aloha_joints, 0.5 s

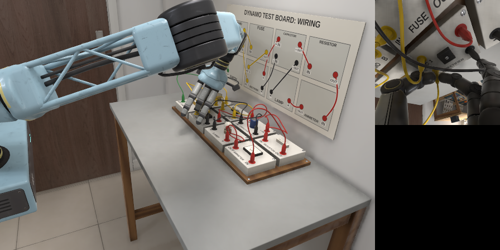R joints 23 72 72 78 134 -85 1, 741 206 65, -36 15 -92, -68 -72 15, 4, tips 0 -15 159, 30 95 176, 0 12 161, -30 94 176. Torso joints 479. Camera 241 -652 503, 42 79 -46, 89 -46 0
[0.409, 1.251, 1.260, 1.361, 2.342, -1.491, 0.010, 0.02, 0.000, -0.015, 0.159, 0.030, 0.095, 0.176, 0.000, 0.012, 0.161, -0.030, 0.094, 0.176, 0.479]

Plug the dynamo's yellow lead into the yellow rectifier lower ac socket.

[0.402, 1.268, 1.246, 1.356, 2.331, -1.481, 0.007, 0.00, 0.000, 0.009, 0.141, 0.030, 0.095, 0.176, 0.000, -0.025, 0.130, -0.030, 0.095, 0.176, 0.479]
